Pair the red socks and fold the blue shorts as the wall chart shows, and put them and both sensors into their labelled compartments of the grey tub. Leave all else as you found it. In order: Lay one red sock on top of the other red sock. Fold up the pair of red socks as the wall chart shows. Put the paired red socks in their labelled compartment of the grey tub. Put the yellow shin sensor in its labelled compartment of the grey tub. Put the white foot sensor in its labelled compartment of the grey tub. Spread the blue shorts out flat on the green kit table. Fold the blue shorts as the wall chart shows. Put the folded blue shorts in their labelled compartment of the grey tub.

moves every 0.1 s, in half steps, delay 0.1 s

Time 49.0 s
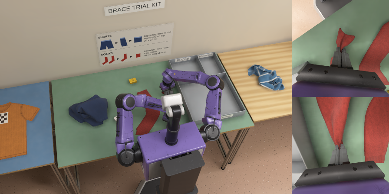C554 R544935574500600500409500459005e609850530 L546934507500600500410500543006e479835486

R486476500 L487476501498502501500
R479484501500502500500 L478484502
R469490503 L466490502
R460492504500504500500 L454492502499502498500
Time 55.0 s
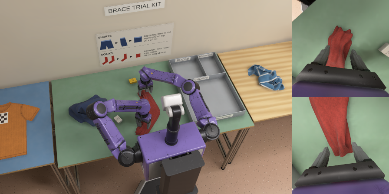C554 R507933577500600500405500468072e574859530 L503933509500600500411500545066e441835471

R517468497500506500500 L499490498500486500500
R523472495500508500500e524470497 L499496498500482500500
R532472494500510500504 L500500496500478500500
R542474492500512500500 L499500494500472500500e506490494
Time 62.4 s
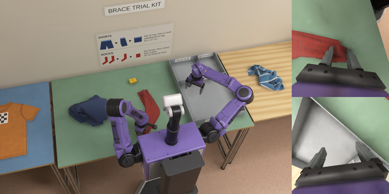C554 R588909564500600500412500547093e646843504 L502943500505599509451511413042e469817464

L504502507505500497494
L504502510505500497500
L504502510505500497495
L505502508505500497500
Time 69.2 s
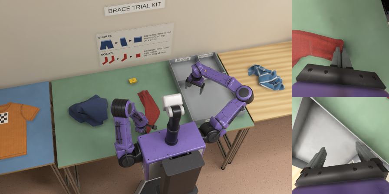C554 R588909564500600500412500547093e646843504 L504943504512597521452524416007e475815462

L505476508490498506500
L505470511486500508500
L508466516485500510500
L509466518482500509500
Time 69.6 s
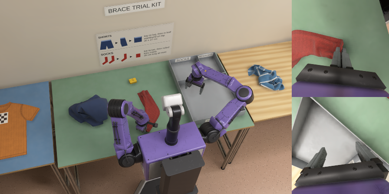C554 R588909564500600500412500547093e646843504 L505940505509598517452519414007e470815462

L511470521480500510500
L513472525479500511500
L516474530477500512500
L518474533476500515500
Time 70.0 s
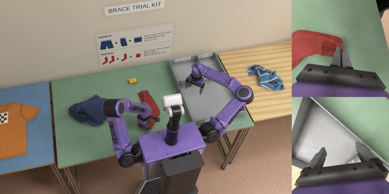C554 R588909564500600500412500547093e646843504 L506935509503600506451507413007e465818464

L521476534475500516500
L520478532475500513500e524528546
L518482529479500511500e523528540
L513486525484500508500e518524533
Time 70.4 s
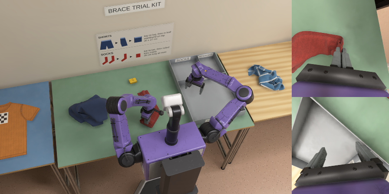C554 R588909564500600500412500547093e646843504 L509930514495600493452491413007e469821471

L508492516490500506500
L504496507
hold
hold
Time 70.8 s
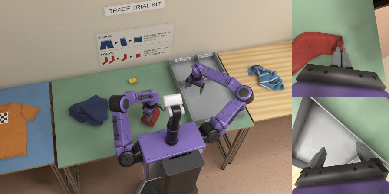C554 R588909564500600500412500547093e646843504 L511929517491598485452483414007e471824475

hold
L501502506495500503500
L506504513490500506500
L512506519482500509500
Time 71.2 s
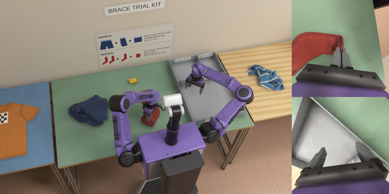C554 R588909564500600500412500547093e646843504 L511929518490598484452481414007e472825475

L515508524479502511500
L517510527475500513500
L515510528473502514500
L515512528473500514500
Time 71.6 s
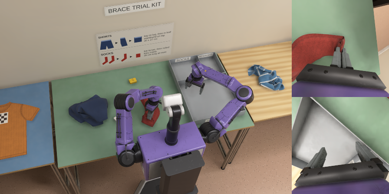C554 R588909564501600500412500547093e646843504 L514930522484595472454468417007e477830482

L516512525477502512500e536564546
L512514523480500513500e526566542
L511518521481500512500e523570540
L510522520481500512500e522574538
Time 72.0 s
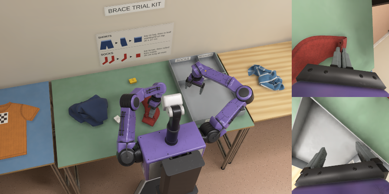C554 R589909564500600500412500547093e646843504 L516932526477589460456454423007e484840489

L510524520481500512500e522578536
L509524518483500511500e520578532
L506524517485500510500e523574526
L506520513488500507500e519560516
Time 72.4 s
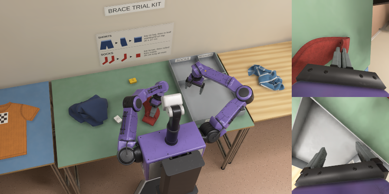C554 R589909564500600500412500547093e646843504 L518936529472582451460443428007e487852495

L504516510492500505505e515546512
Le504528507
hold
L500500500
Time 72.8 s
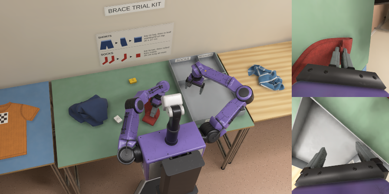C554 R589909564500600500412500547093e646843504 L518938531470579446461439431012e490861497

hold
L500498500
hold
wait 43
L500500500500500500512
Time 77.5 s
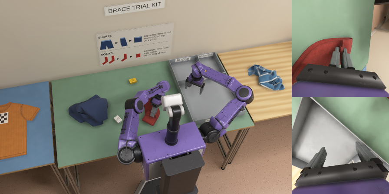C554 R588909564500600500412500547093e646843504 L518938531470579447461439431012e490861497

L500498500
L500496500500500500505
L502490503
L504486507
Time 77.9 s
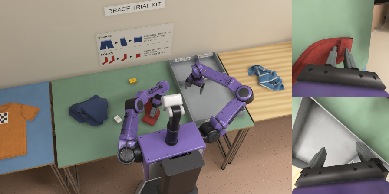C554 R588909564500600500412500547093e646843504 L518938531470579447461439431025e490861497

L507478515
L511476517e508516505
L508480516e500522507
Le486526508
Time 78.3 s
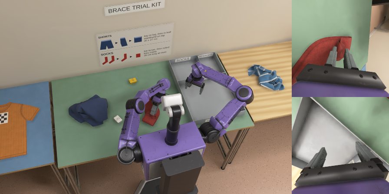C554 R589909564500600500412500547093e646843504 L520934533470579447461439431025e491862497

L501494506
L505488508
L508478514
L508480514e513512502
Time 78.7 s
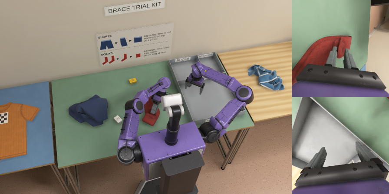C554 R588909564500600500412500547093e646843504 L520933534470579447461439431025e490865498

Le499516503
L502496503500500500503
L500492504
L503484505500500500503
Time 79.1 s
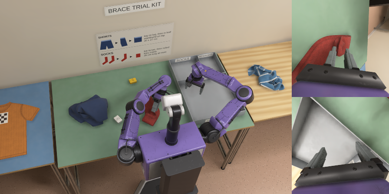C554 R588909564500600500412500547093e646843504 L521931536470579447461439431028e491867498

L503478505502500499500
L501478502507500496506
L497480495512500493500
L495482492519500488507
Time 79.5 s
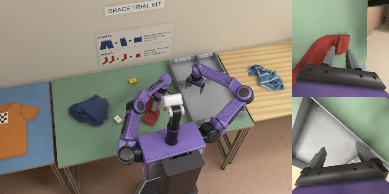C554 R589909564500600500412500547093e646843504 L522928537471580448461440430037e491866498

L494484490525500484500e419450494
L495484489530500484507e410452488
L495486489533500482500
L494486487535500481506
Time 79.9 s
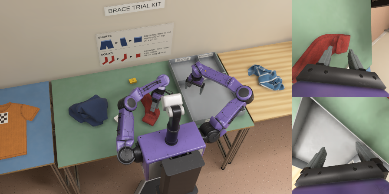C554 R588909564500600500412500547093e646843504 L521925535477589460457454423051e480858497

L494488487532500480500
L494488487531502481503
L495492489525500484500
L496492490522500486500
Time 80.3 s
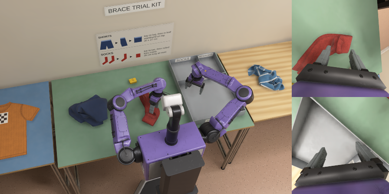C554 R588909564500600500412500547093e646843504 L520923533487596477452474416060e466852494

L499496494514500492500e465496489
hold
hold
R500500500
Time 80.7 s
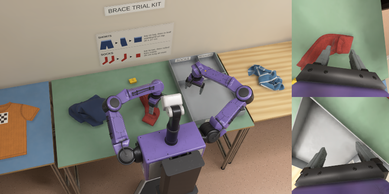C554 R588909564500600500412500547093e646843504 L520922532492599485451483414060e459850491

hold
hold
R496500498500504500500 L490494495502502499500
R493500497500506500500 L480486491502506499504
R490500495500510500500 L467476488503508498500
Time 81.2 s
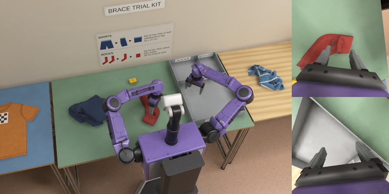C554 R588909564500600500412500547093e646843504 L519922532492599485451483415063e458850491

R486500492500514500495 L460470485503512498503
R482502490500518500500 L452466483505514497500e446488470
R479504489500520500494 L446462482505516497503e440492464
R476504489501522502500 L440460479505518497500e434492459
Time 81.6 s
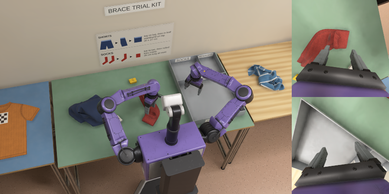C554 R586909563500600500416500554086e645843504 L513917529492599488445486418070e452847487

R474504485501522502500 L434458477505520497504e433492452
R472504485501524502500 L431456477504520495500e432492448
R471504483500526500495 L429456476504522495500e433496445
R464506480501528502500 L426458475504522495500e434500442
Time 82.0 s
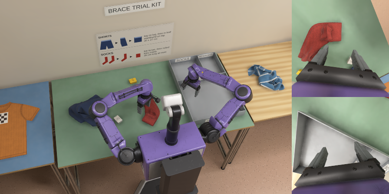C554 R582910561500600500424500565081e644842505 L502911526494600492436490424074e441846480

R457508477501530502496 L425462474505522497505e435504441
R449508471504534502500 L425466474503522498500e440508441
R442508468506536501496 L426468475503522498500e445510442
R436510462506540501500 L427474477502524499500e452514445
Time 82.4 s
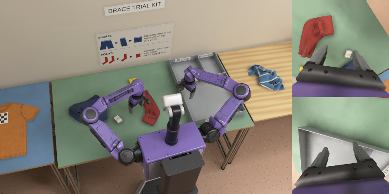C554 R575911557499600502436498577073e642841507 L490904522495600496427494432079e430847470

R431510461507542500496 L428478479502524499503e456516448
R426512457508546502500 L428484479500524500500e458520448
R420514455508548502496 L426486480500524500500e461522449
R418514455509548504500 L422488480498524501500e463522448
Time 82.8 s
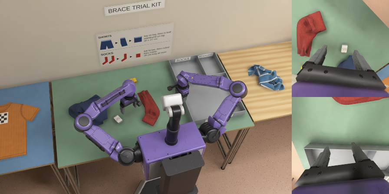C554 R564913550500600506456495590065e637838509 L478901518496600498418495443082e422849461

R415514451508550502495 L420486481498526501500e463526448
R414514450510550501500 L416488482499528498500
R413516448510550501496 L414488483499530498504
R414518450511550503500 L410490483500532500500
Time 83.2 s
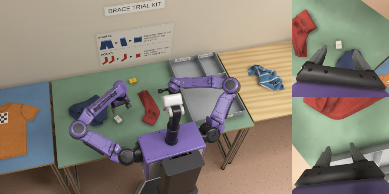C554 R550915543502599511483490598056e627834513 L465899515496600498410496456082e416854453

R414518450509548504497 L408488484500532500500
R417518450509548504500 L406488485500532500500
R418518452509546504496 L404488486500532500500e481530451
R422518454508544502500 L403490488500534500500e482536457
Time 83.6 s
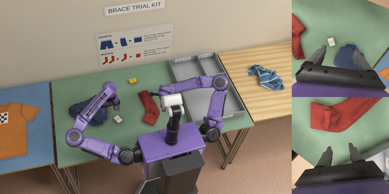C554 R536918534505599516510484598049e612831516 L450897513497600499404496473086e411858443

R426520457508540502497 L400490487500534500503
R430520459508538502500 L401492489499536498500
R436520462508534502500e413498493 L401490489497534499500
R444520467507530500500 L404490489500536500500
